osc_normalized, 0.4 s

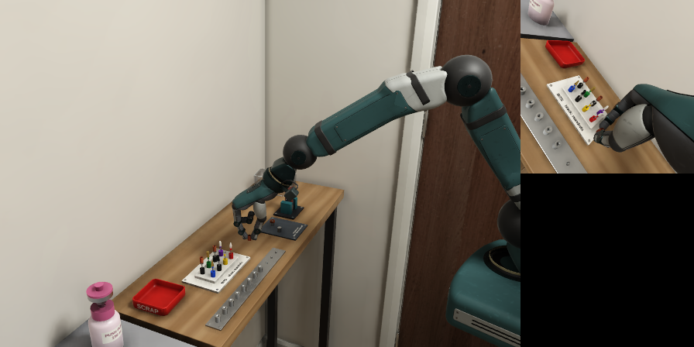R 562 328 79, 0 0 -100, 85 53 0, 0, tips 15 36 125, 16 56 125, 6 44 69. Camera -141 1071 661, 62 -69 -39, -74 -67 0

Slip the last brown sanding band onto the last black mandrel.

[0.099, 0.369, -0.014, -0.003, 0.007, 0.104, 1.00, 0.000, 0.000, 0.000, -0.002, 0.003, -0.002, 0.000, 0.000, 0.007]
